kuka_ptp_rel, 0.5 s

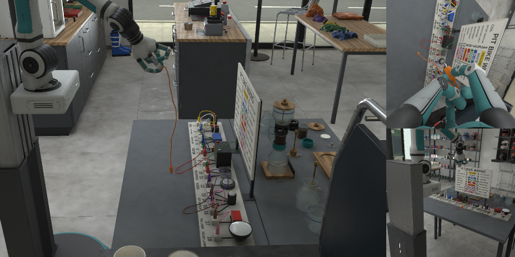R joints 16 -9 129 41 38 -8, 535 -35 511, 54 25 -80, 72 -63 29, 39, tips 0 28 99, 12 -2 143, 16 21 108, -16 21 108, -12 -2 142. Torso joints 861. Base. Camera 561 -1636 1022, 6 90 -44, 100 -6 2

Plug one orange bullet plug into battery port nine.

PTP_REL {A1 5.52, A2 2.99, A3 1.93, A4 0.06, A5 -2.16, A6 -12.38}
GRIP(38.4)
